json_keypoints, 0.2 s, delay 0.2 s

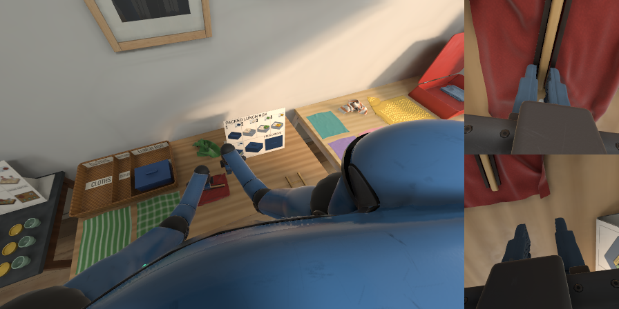R 502 -152 842, 0 0 -100, 100 -9 0, 33. L 462 4 781, 0 0 -100, -99 16 0, 14. Base. Camera 94 -24 1726, 49 -18 -85, -35 -94 0
{"right": {"points": [502.4, -152.3, 961.9, 475.9, -150.0, 841.9, 528.8, -155.0, 841.9]}, "left": {"points": [462.0, 4.1, 900.8, 445.6, 7.1, 780.7, 479.4, 1.5, 780.8]}, "base": [0.0, 0.0, 0.000]}

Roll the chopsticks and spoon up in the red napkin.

{"right": {"points": [502.5, -152.4, 961.8, 476.0, -150.0, 841.8, 528.9, -155.0, 841.8]}, "left": {"points": [462.3, 4.0, 900.5, 441.9, 7.9, 780.6, 481.7, 1.3, 780.4]}, "base": [0.0, 0.1, 0.000]}
